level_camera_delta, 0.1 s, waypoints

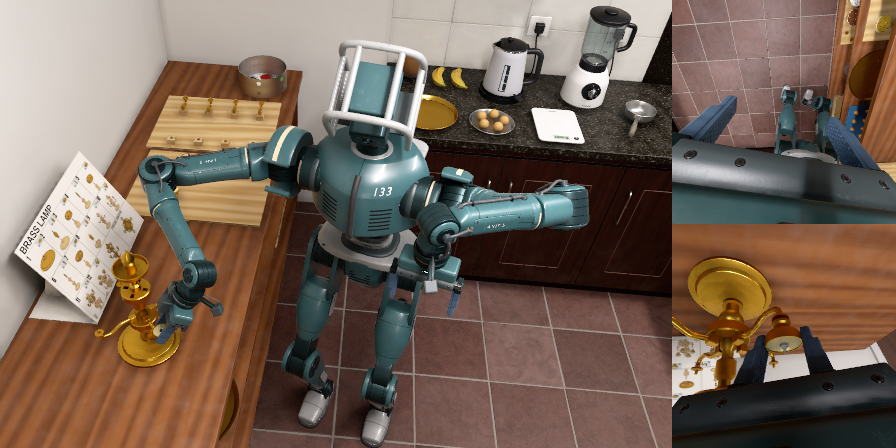R -368 1241 928, -51 85 -13, 24 0 -97, 40. L 213 964 815, 0 100 0, -93 0 36, 110. Base. Camera 1407, 3 68 73, 100 -4 0

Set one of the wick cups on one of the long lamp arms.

R500505500499500500490 L500500500 B499500500
